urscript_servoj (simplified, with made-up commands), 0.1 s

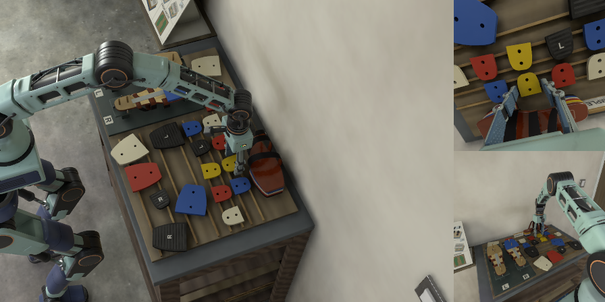R joints 14 60 -6 63 6 57 -20, 640 -191 42, 0 0 -100, 1 100 0, 61. Torso joints 335. Base. Camera 191 -1049 1612, 24 48 -84, 93 -37 5
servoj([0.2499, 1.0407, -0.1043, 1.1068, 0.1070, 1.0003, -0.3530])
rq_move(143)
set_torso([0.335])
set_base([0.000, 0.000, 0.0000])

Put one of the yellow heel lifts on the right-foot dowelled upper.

rq_move(171)
